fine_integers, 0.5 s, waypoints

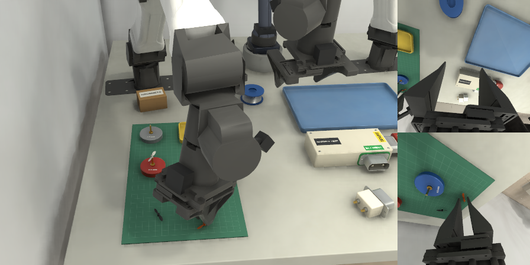R 500 -239 21, 17 -21 -96, 78 62 0, 16. L 274 -22 111, -5 4 -100, -3 100 4, 75. Camera 901 -317 493, -78 13 -61, 17 99 0
50038,-23870,2093,12533,26069,-1735,1563,27356,-2211,11086,425,-30916,-622,7500

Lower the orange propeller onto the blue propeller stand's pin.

50151,-24126,1524,12478,26048,-1723,1126,27358,-2211,11086,425,-30917,-622,7500
